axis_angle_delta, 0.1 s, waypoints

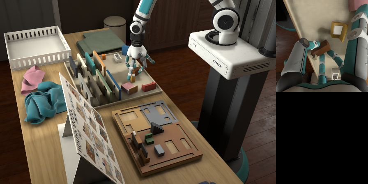R 379 -247 39, 0 0 -100, 48 -88 0, 32, tips 0 -24 146, 109 -35 133, 14 20 146, -14 19 147, -109 -35 133. Base. Camera 920 954 867, -34 -73 -60, -92 40 3

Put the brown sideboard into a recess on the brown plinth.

position: 0.0 0.0 0.0; rotation: -0.12 0.30 0.94 0.7; gripper: 3.2; index: 0.3 -0.1 -0.2; middle: 0.0 -0.1 0.0; ring: 0.0 -0.1 0.0; little: -0.3 -0.1 -0.2
base: 0.0 0.1 0.0
